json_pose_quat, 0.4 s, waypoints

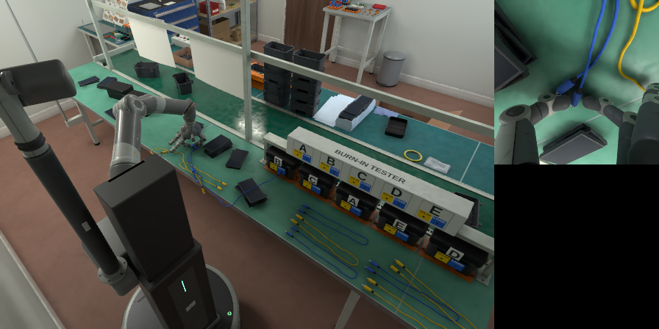R 486 -568 756, 14 -4 -99, 56 83 5, 19, tips 0 -23 158, 30 122 159, 0 20 160, -30 123 158. Base. Camera -714 204 1868, 52 -53 -68, -73 -68 -3
{"arm": {"position": [0.486, -0.568, 0.756], "rotation": [0.074, 0.294, 0.953, 0.004], "gripper": 0.019, "thumb": [0.000, -0.023, 0.158], "index": [0.030, 0.122, 0.159], "middle": [0.000, 0.020, 0.160], "ring": [-0.030, 0.123, 0.158]}, "base": [0.000, 0.000, 0.000]}

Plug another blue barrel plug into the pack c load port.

{"arm": {"position": [0.471, -0.552, 0.755], "rotation": [0.099, 0.286, 0.953, -0.002], "thumb": [0.000, -0.022, 0.158], "index": [0.030, 0.125, 0.156], "ring": [-0.030, 0.125, 0.157]}}
